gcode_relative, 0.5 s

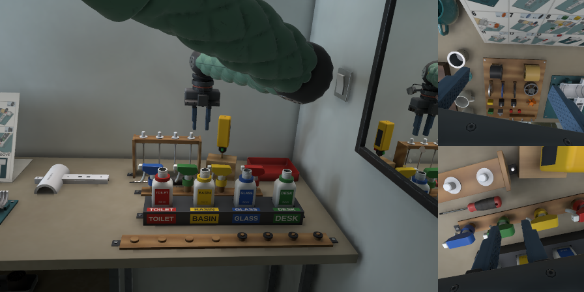R 897 -343 1013, 0 0 -100, 18 -98 0, 30. L 717 570 1106, 0 0 -100, 0 -100 0, 110. Base. Camera -257 -467 1383, 93 5 -35, 8 -99 7

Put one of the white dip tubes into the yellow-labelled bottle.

T1 G91 G1 X47.0 Y81.7 Z-7.4
T2 G91 G1 X-0.1 Y0.4 Z-0.1
M100 (base) 0.0 -0.1 0.0
